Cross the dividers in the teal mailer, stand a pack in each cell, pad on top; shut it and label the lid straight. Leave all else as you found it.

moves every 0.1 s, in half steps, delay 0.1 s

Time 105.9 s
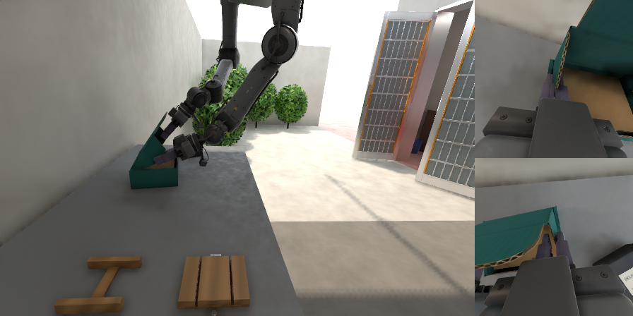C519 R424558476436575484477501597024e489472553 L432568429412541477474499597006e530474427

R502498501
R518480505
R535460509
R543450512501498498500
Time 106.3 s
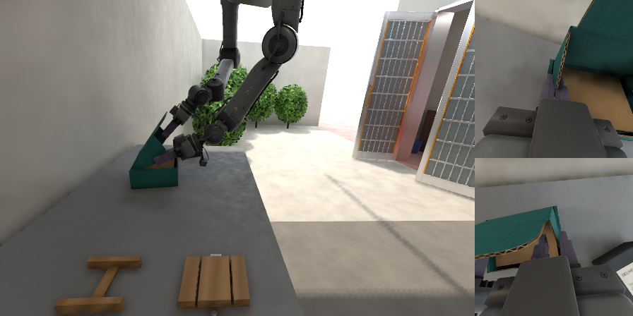C519 R428554477436576484477501597024e491471556 L432568429412541477474499597006e530474427

R540446513504492501503
R537444513516474499500e491482545
R534446511527456496505e472480551
R524448507532446495500e464482546
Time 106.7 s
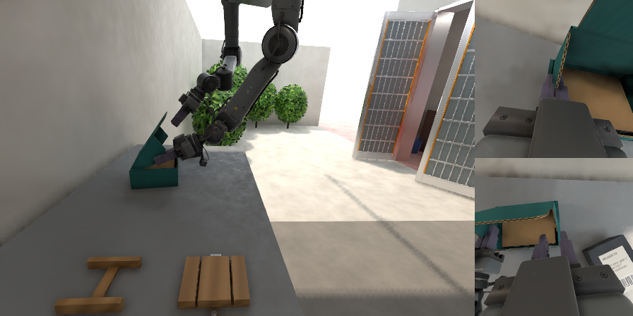C519 R437541480441578481459491591025e490467566 L432568429412541477474499597006e529474427

R522450500534444496516e461486532
R510452485534444496500e456492511
R499456470534444496513e448500491
R486460454534444496500
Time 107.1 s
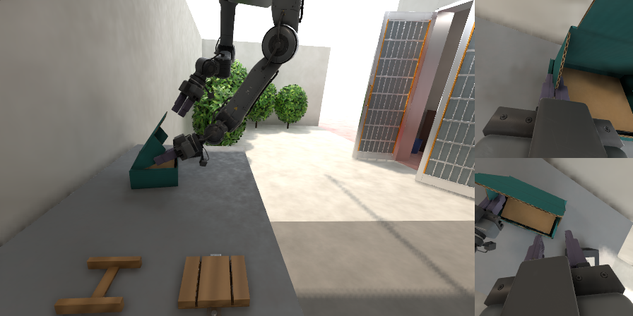C519 R439531477452585479426473561054e480465569 L432568429412541477474499597006e529474427

R477464445535446495514
R472468438533446494500
R472476435532446495506
R469488425532448495500
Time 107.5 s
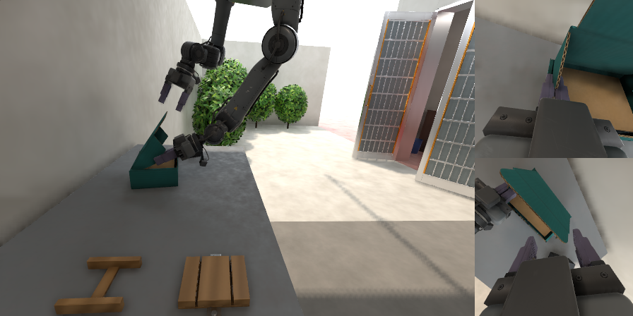C519 R435525465462591483409466523073e470467561 L432568429412541477474499597006e529474427

R465498416529450496503
R467510417525456495500
R472520430521466495500
R482530456512480496500
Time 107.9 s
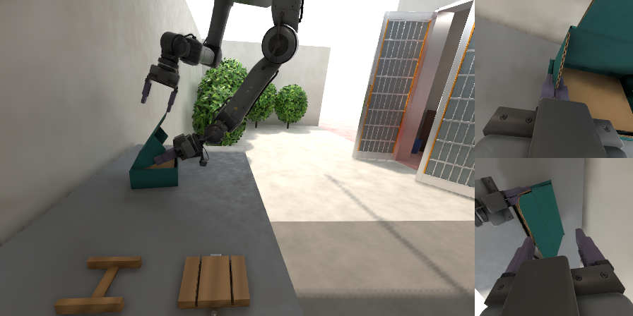C519 R427526446470595492407469480076e467472537 L432568429412541477474499597006e529474427

R494538484505494496500
R506540502501500491500
R515538506501500488500
R517540507502500487500
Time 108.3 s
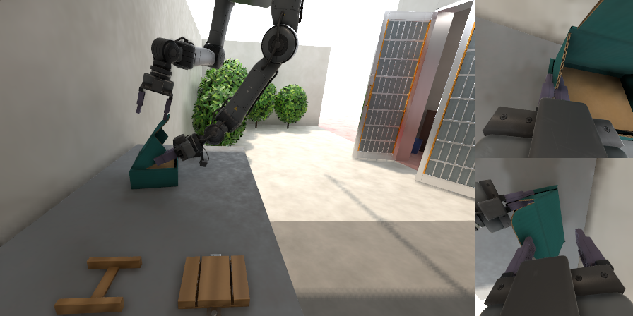C519 R427533444475597494406475476076e470473532 L432568429412541477474499597006e529474427

R513544506503502485500
R514544505504502483500
R515542506505502482495
R513542506507500478500
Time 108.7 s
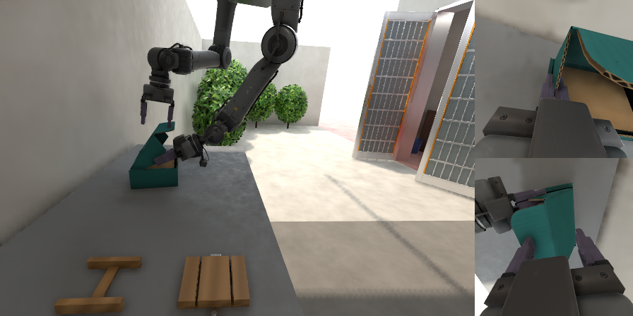C519 R430542445490599497404490476076e480474524 L432568429412541477474499597006e529474427

R507540505506500477493
R501534503505502479500
R499530502505502482500
R497526501504502483500
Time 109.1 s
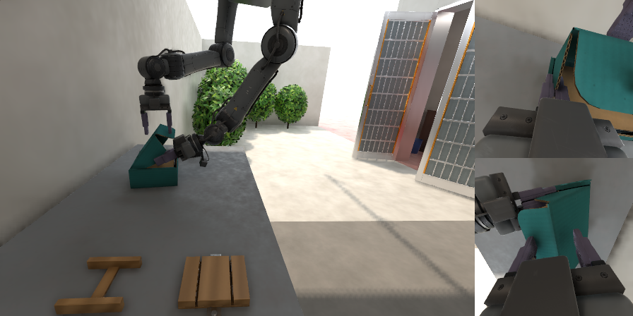C519 R431548445505600501403505475068e481473516 L432568429412541477474499597006e529474427

R496520499505502486493
R496516499
R493512500499500504495
R493512503497500512500
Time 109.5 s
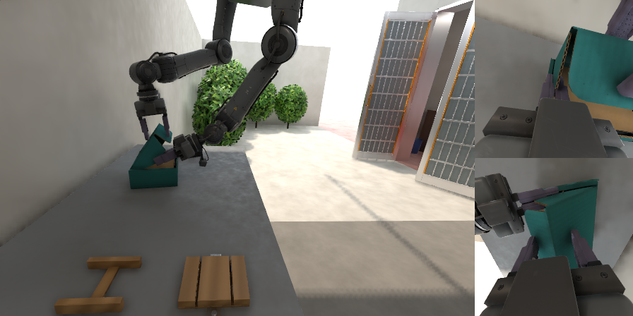C519 R430551445513599504404514476058e479471509 L432568429412541477474499597006e529474427

R495514504496502517490
R493512503496502519490
R498510503496500517500
R498510503498500511503
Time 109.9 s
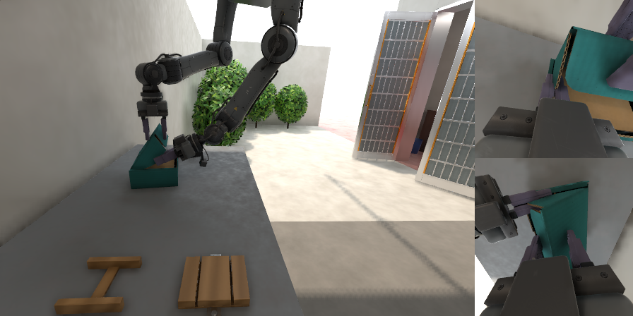C519 R429552444502600501403502475048e479472514 L432568429412541477474499597006e529474427

hold
hold
R499506504
hold
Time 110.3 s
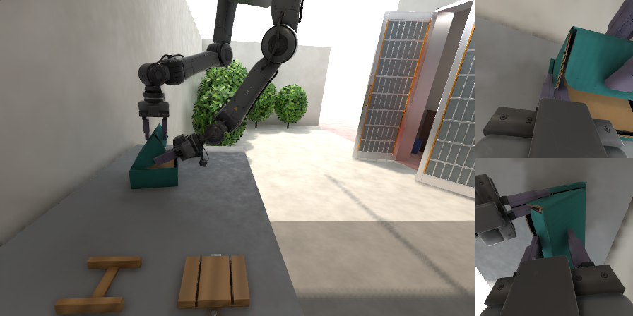C519 R429553444499600500403499475051e479473516 L432568429412541477474499597006e529474427

R499504504499502502497
hold
hold
R498504503502500501509
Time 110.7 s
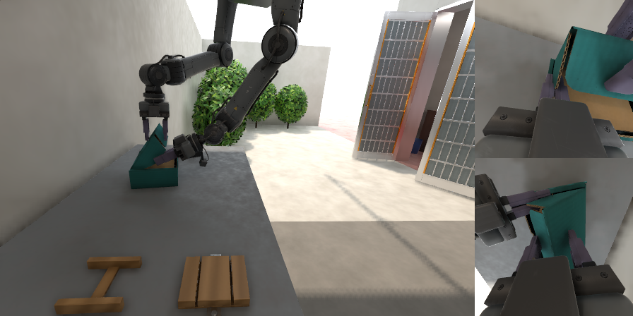C519 R429553444498600499403498476050e480473516 L432568429412541477474499597006e529474427

hold
L500500500500500500520
hold
hold
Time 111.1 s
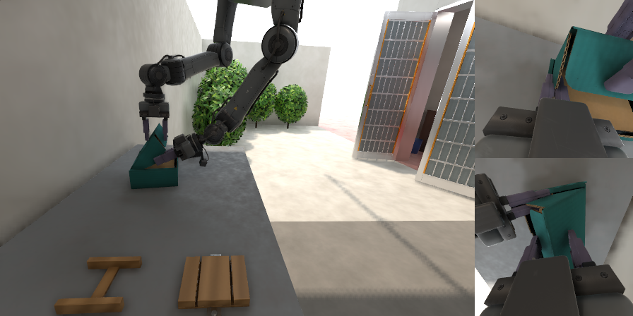C519 R429553444498600500403498475051e479473516 L432568429412541477474499597006e529474427

hold
hold
hold
L506498502
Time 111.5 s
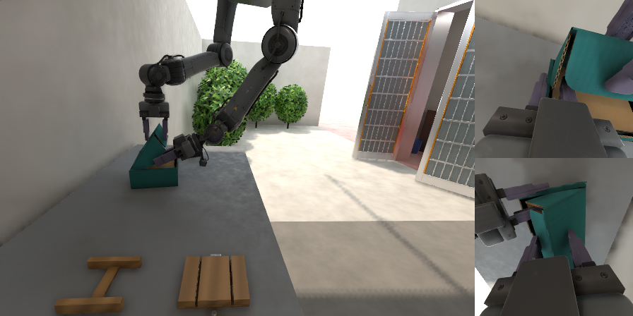C519 R429553444498600500403498475051e479473516 L432568429412541477474499597026e529474427

L526488508
L548480511
L561472513
R499504504499502502504 L559466506
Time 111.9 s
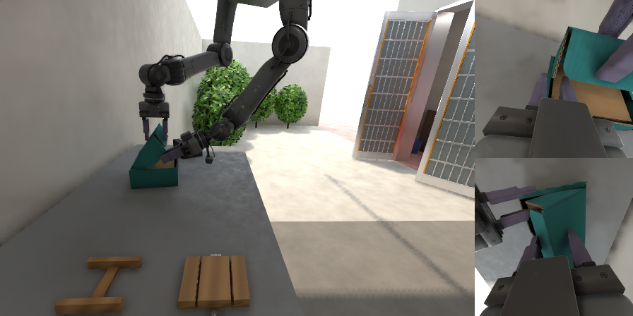C519 R429553444498600500403498475051e479473516 L441564431412541477474499597026e541473425

R505510503498502506500 L547458481
R509518504498502511506 L532450457
R514522505497502515500 L521448444
R514522505496502517500 L516454448
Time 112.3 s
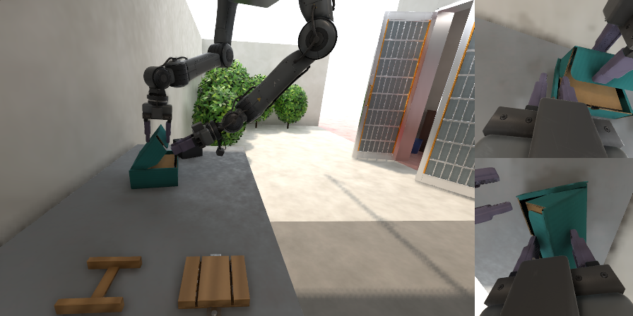C519 R430555445493600498403493476058e480473518 L448555425412541477474499597026e553470419

R513522506496500517500 L508472467
R511522505496500519500
R511522505495500521500
R509522504495500521500
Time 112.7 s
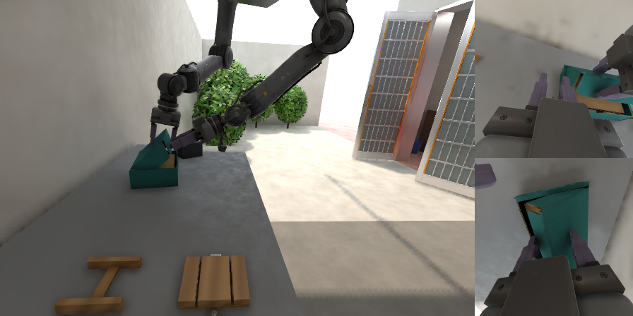C519 R433560445477597494406476477058e480474525 L450550419412541477474499597026e560468412

R508522506496500519500e503500509
R507522505495500518500
R507524505495500518500
R505522503496500517505
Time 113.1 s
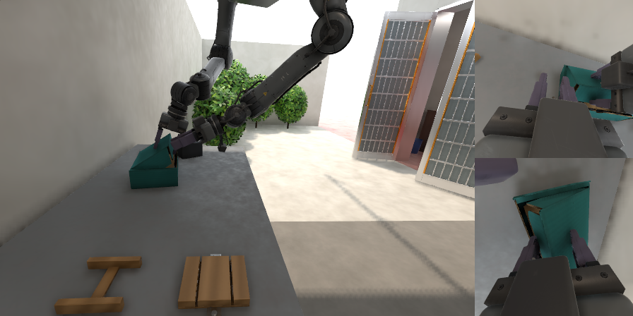C519 R435564446463593491410462478058e481474526 L450550419412541477474499597026e559468412

R507520505499502504500
R509516504502502494500
R505510503502500494500
hold
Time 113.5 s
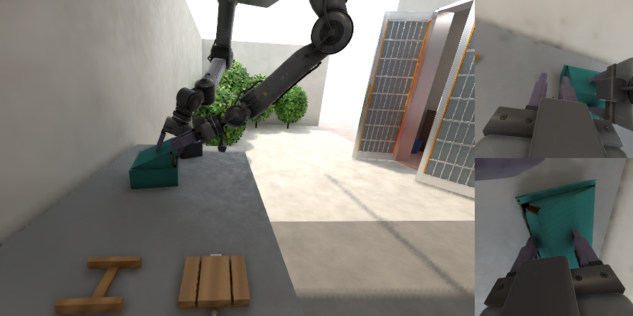C519 R437567446462592491410461478064e481474525 L450550419412541477474499597026e559468412

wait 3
R502504501501500498505
R505508503
R508510503499500497509
R509512504
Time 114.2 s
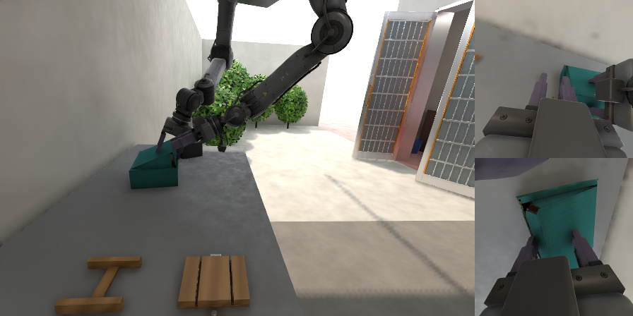C519 R437568446463592491410462478064e481474525 L450550419412541477474499597026e559468412

R509510504501500498513
R508508503
R509508501501500496500
R513512502501500491500
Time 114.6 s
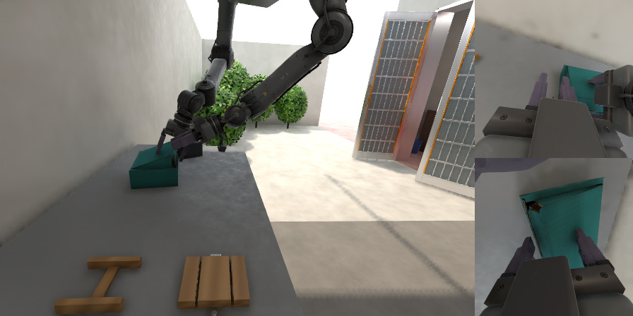C519 R438570447463593491410462478077e482474525 L450550419412541477474499597026e559468412

R515512503501502491504
R514510505503500492500
R509510504504500491500
R509510504503500488500
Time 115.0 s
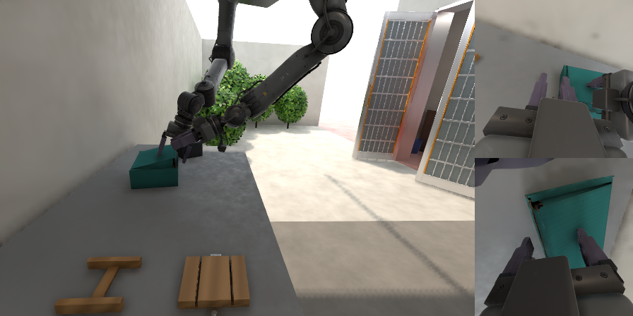C519 R441572447468594492408467478082e483474524 L450550419412541477474499597026e559468412

R511510502503500485500
R511510502504500483500
R506510502503500485500
R504512501502500489500
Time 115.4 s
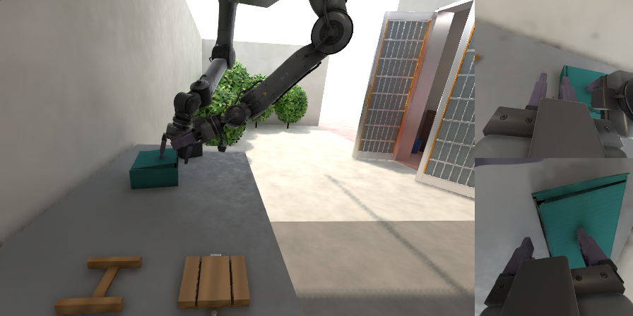C519 R442574448479598495405478477082e484474522 L450550419412541477474499597026e559468412

R504512501502500494500
R504512501501500496500
R503510502
hold
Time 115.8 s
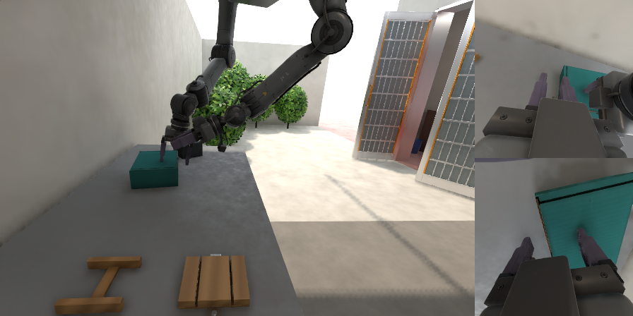C519 R443576448482598496404482477082e483474520 L450550419412541477474499597026e559468412

R502502501
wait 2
R502482501 L476482493503500492500
R502460504 L449464487504500483500e491502470
R499450509499500502500 L430448481506500477500e482504466
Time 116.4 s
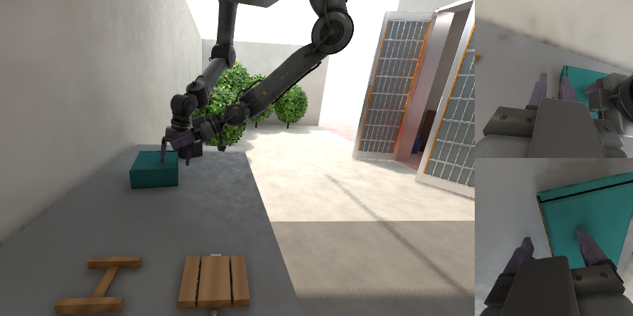C519 R444574448483598496404483476081e484474523 L446547418414545477474499597026e559468409

R501452523499500504494 L428438478508500471500
R513466552494494515500 L438428470508500471500
R516480579489490527488 L455422460506500473500
R524490596488488528500 L487422452508500474500
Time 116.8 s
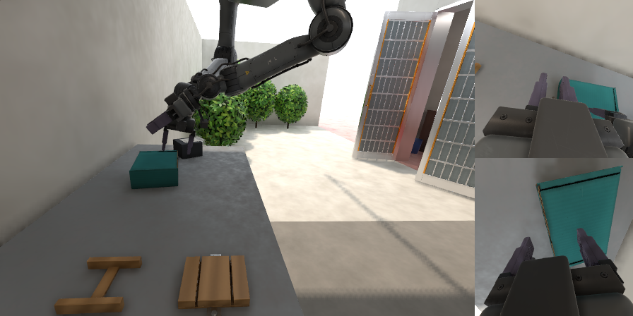C519 R445565456475597492407474475081e486474541 L432533412424562480474499596026e554469402

R525492595486490527482 L513422441507498476500
R525494592488490525500 L537428436506498473500
R524496596489490527494 L551436440509500470500
R521496597489490527500 L553444447506500473500
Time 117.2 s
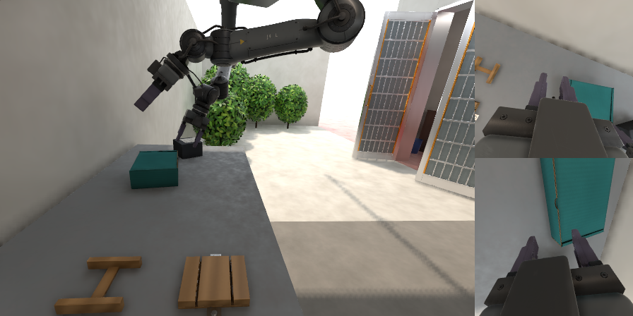C519 R450563474460590482415456471063e487470559 L435518401436575483473499596026e557466395

R524494596488490525494 L549456453505500479500
R524494596488490525500 L530478474503500488500
R524494596489490527495 L513496492
R524494592489490527500
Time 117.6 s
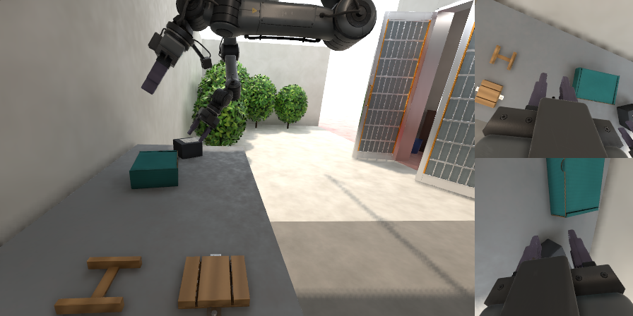C519 R455561498444577469429436470046e490460579 L444508392449585486473500596026e563465401

R525492592488490525494
R525492595488490525500
R525492595489490527494
R526492593489492527500
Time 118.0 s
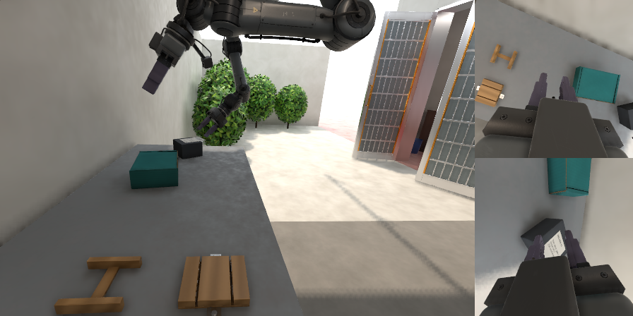C519 R460560516434564460443423471040e493455585 L445508392449585486473500596026e563465400

R524492592488492525496
R523494583490492522500
R520494567492492519500
R513496538495496511500
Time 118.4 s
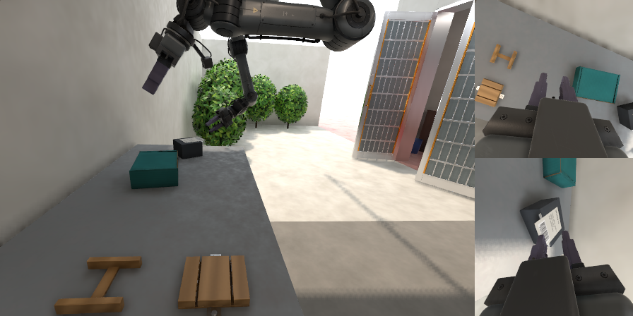C519 R466558538427546450462411475030e503455583 L445508392449585486473500596026e563465400

hold
R497500501 L498500499
hold
R497504501
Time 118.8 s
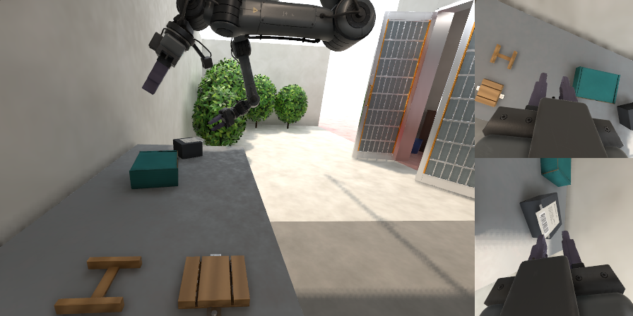C519 R467558541426542448465409476030e504455582 L444508392449585486473500596026e563465400

R490520493
R482538488
R477548484
R476548486502498501500
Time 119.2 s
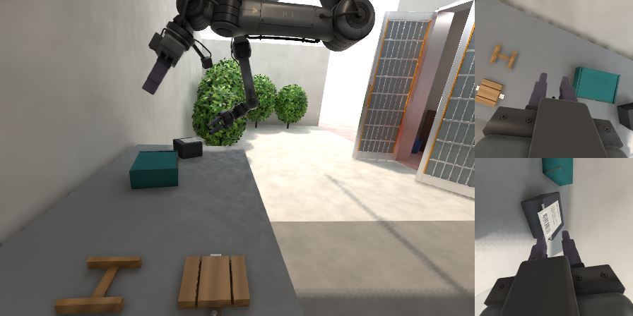C519 R465562540426542448465409476030e504459577 L444508392449585486473500596026e563465400

R476538486
R477526484
R479516485
R479506485
